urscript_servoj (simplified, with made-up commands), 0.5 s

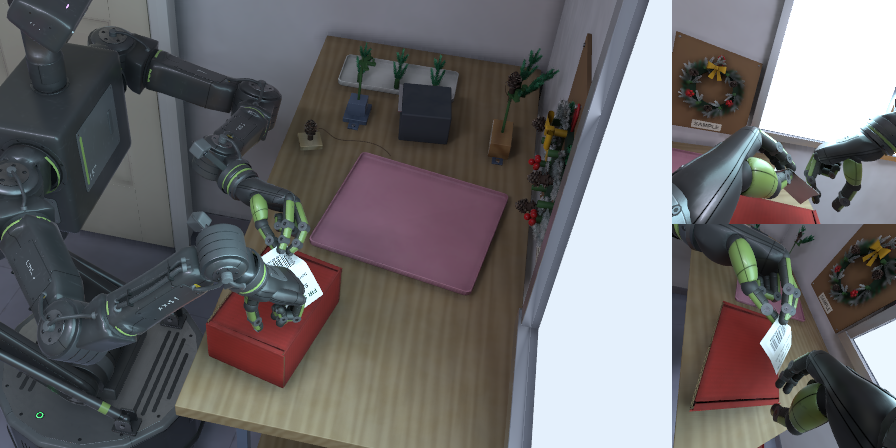R joints 81 50 -39 76 84 -103 -24, 525 -347 973, -7 -10 -99, 69 72 -12, 21, tips 15 29 124, 23 65 126, 7 64 126, -10 40 66, -22 39 60. L joints 81 -1 -72 95 10 -63 121, 516 -241 1026, 34 -84 -43, -91 -17 -38, 0, tips 14 -44 123, 24 -50 124, 6 -59 124, -10 -43 56, -22 -42 51. Torso joints 256. Base. Camera 755 -1199 2051, -11 71 -70, 98 20 5
right: servoj([1.4127, 0.8749, -0.6747, 1.3342, 1.4632, -1.8039, -0.4203])
right: rq_move(200)
right: set_thumb([0.015, 0.029, 0.124])
right: set_index([0.023, 0.065, 0.126])
right: set_middle([0.007, 0.064, 0.126])
right: set_ring([-0.010, 0.040, 0.066])
right: set_little([-0.022, 0.039, 0.060])
left: servoj([1.4068, -0.0227, -1.2556, 1.6559, 0.1676, -1.0989, 2.1069])
left: rq_move(255)
left: set_thumb([0.014, -0.044, 0.123])
left: set_index([0.024, -0.050, 0.124])
left: set_middle([0.006, -0.059, 0.124])
left: set_ring([-0.010, -0.043, 0.056])
left: set_little([-0.022, -0.042, 0.051])
set_torso([0.256])
set_base([0.000, 0.000, 0.0000])

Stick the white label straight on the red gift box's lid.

right: servoj([1.4254, 0.8791, -0.6919, 1.3313, 1.4734, -1.7985, -0.4193])
right: rq_move(199)
right: set_thumb([0.015, 0.028, 0.125])
right: set_little([-0.021, 0.039, 0.060])
left: servoj([1.5845, -0.1183, -1.3902, 1.6436, 0.2474, -1.4695, 2.4777])
left: set_thumb([0.019, -0.050, 0.121])
left: set_index([0.022, -0.045, 0.122])
left: set_middle([0.006, -0.056, 0.123])
set_torso([0.254])
set_base([0.000, 0.000, 0.0002])
